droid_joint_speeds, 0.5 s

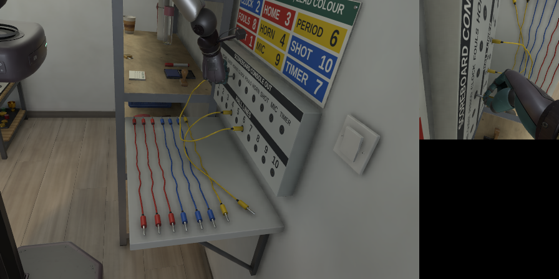R joints -17 55 -14 83 58 26 79, 703 147 273, 56 70 -44, -5 -50 -86, 0, tips 16 39 122, 17 53 123, 7 45 62, -10 44 55, -22 42 51. Torso joints 941. Base. Camera 350 -807 607, 28 81 -51, 96 -25 13

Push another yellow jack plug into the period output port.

[0.00, 0.00, 0.00, 0.00, 0.00, 0.00, 0.01, 1.00, -0.008, -0.030, 0.011, -0.005, 0.030, 0.014, 0.000, -0.002, 0.010, 0.001, -0.003, 0.009, 0.001, -0.002, 0.006, 0.000, 0.000, 0.000, 0.000]
